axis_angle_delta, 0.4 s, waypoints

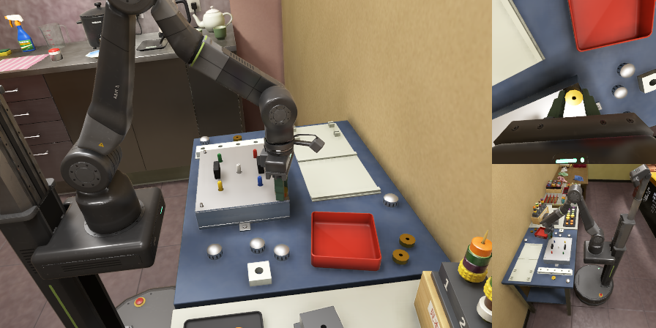R 521 -73 77, 0 0 -100, -34 -94 0, 32. Base. Camera 438 -750 608, 0 84 -54, 99 -7 -10

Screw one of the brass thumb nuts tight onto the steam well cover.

position: 0.0 0.0 -0.1; rotation: 0.00 0.00 -1.00 51.9; gripper: 0.1
base: 0.0 0.0 0.0
